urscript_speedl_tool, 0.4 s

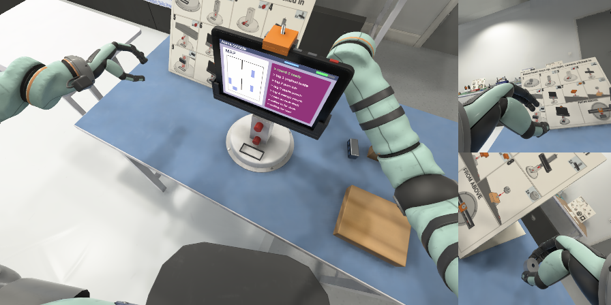R 228 452 443, 0 100 0, 21 0 98, 20, tips 13 23 104, 17 56 105, 4 56 104. L -223 342 416, 66 71 26, -7 40 -91, 32, tips 12 -17 104, 17 -61 105, 4 -61 105. Base. Camera 535, -3 88 47, 100 3 0

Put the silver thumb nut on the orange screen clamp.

speedl(in_tool([0.000, 0.000, -0.010, 0.00, 0.00, 0.00]), a=5) # right
rq_move(239) # right
set_thumb([0.000, 0.003, 0.000]) # right
set_index([0.002, -0.003, 0.000]) # right
set_middle([-0.002, -0.003, 0.000]) # right
speedl(in_tool([0.007, -0.004, -0.008, 0.00, 0.00, 0.00]), a=5) # left
rq_move(153) # left
set_thumb([0.000, 0.000, 0.000]) # left
set_index([0.000, 0.000, 0.000]) # left
set_middle([0.000, 0.000, 0.000]) # left
set_base([0.000, 0.000, 0.000])
